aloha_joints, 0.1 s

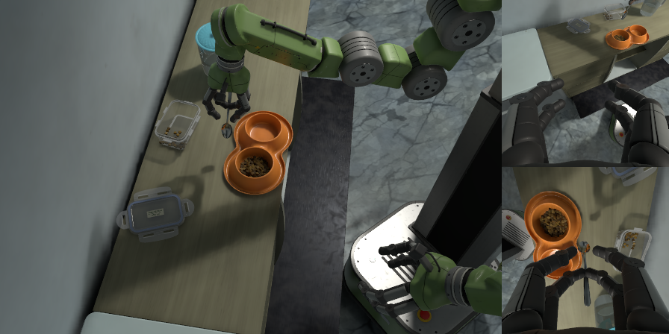R joints 29 15 84 22 69 -156 85, 531 -436 154, 10 -2 -100, 69 -72 8, 22, tips 18 -19 146, 18 19 147, -18 6 143, -18 -7 142. L joints 10 3 72 60 114 -151 103, 560 100 227, 25 -68 -69, -94 -34 -1, 64, tips 18 40 147, 18 -40 147, -18 -40 146, -18 40 146. Torso joints 695. Camera 969 273 1128, -33 -46 -82, -81 59 0
[0.180, 0.060, 1.264, 1.047, 1.986, -2.628, 1.796, 0.51, 0.018, 0.040, 0.147, 0.018, -0.040, 0.147, -0.018, -0.040, 0.146, -0.018, 0.040, 0.146, 0.502, 0.259, 1.466, 0.389, 1.200, -2.719, 1.490, 0.17, 0.018, -0.019, 0.146, 0.018, 0.019, 0.147, -0.018, 0.006, 0.143, -0.018, -0.007, 0.142, 0.695]

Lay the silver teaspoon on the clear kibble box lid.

[0.180, 0.062, 1.251, 1.059, 1.988, -2.630, 1.799, 0.51, 0.018, 0.040, 0.147, 0.018, -0.040, 0.147, -0.018, -0.041, 0.146, -0.018, 0.041, 0.146, 0.577, 0.322, 1.404, 0.367, 1.166, -2.608, 1.384, 0.17, 0.018, -0.019, 0.147, 0.018, 0.019, 0.147, -0.018, -0.012, 0.132, -0.018, 0.012, 0.131, 0.696]
